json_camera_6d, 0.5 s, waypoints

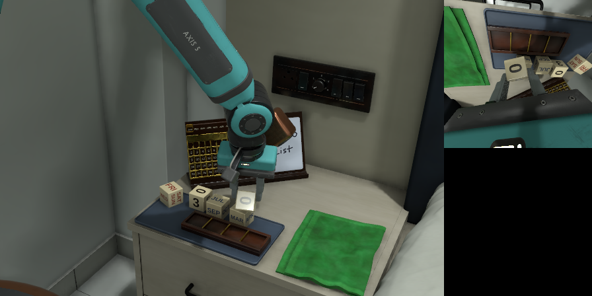R 52 93 1117, 3 73 68, -98 -11 15, 39. Camera 706, 1 -88 -47
{"arm": {"position": [0.052, 0.093, 1.117], "rotation": [-0.183, 0.675, -0.715, -0.983, -0.107, 0.151], "gripper": 0.039}}

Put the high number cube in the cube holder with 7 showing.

{"arm": {"position": [0.034, 0.096, 1.120], "rotation": [-0.749, 0.241, -0.617, -0.659, -0.368, 0.657], "gripper": 0.029}}
